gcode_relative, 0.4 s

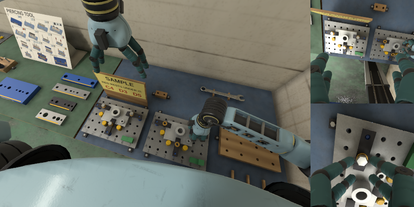R 314 -145 79, 0 0 -100, -100 -10 0, 26, tips 19 -21 131, 19 21 131, -19 20 131, -19 -20 131. L 362 143 396, 0 0 -100, 0 -100 0, 112, tips 19 66 131, 19 -66 131, -19 -66 131, -19 66 131. Base. Camera 118 10 652, 48 7 -87, 15 -99 0

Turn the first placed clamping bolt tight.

T1 G91 G1 X-10.5 Y-8.3 Z0.4 A0.0 B-0.2 C46.3 S25.5
